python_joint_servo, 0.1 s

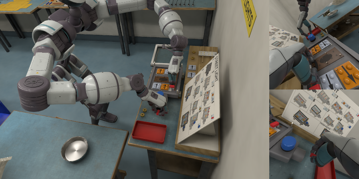R joints 135 57 -121 113 -126 51 -111, 752 -265 876, 0 -1 -100, 100 4 0, 8, tips 22 44 153, 33 72 155, 9 72 154. L joints 122 37 -107 92 116 -42 -41, 755 24 858, 1 -2 -100, -14 99 -2, 14, tips 24 -33 133, 26 -80 135, 8 -55 93. Torso joints 395. Base. Camera 995 -906 1769, -35 61 -71, 91 39 -12
right.servo_j([2.361, 1.002, -2.117, 1.965, -2.204, 0.888, -1.933])
right.gripper.move(0.008)
right.move_thumb(0.022, 0.044, 0.153)
right.move_index(0.033, 0.072, 0.155)
right.move_middle(0.009, 0.072, 0.154)
left.servo_j([2.131, 0.647, -1.865, 1.606, 2.021, -0.728, -0.722])
left.gripper.move(0.014)
left.move_thumb(0.024, -0.033, 0.133)
left.move_index(0.026, -0.080, 0.135)
left.move_middle(0.008, -0.055, 0.093)
torso.move(0.395)
base.move(0.000, 0.000, 0.000)

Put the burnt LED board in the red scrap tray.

right.gripper.move(0.000)
right.move_thumb(0.027, 0.070, 0.143)
right.move_index(0.031, 0.056, 0.149)
right.move_middle(0.008, 0.061, 0.149)
left.servo_j([2.125, 0.647, -1.864, 1.604, 2.018, -0.726, -0.723])
left.gripper.move(0.012)
left.move_thumb(0.024, -0.034, 0.133)
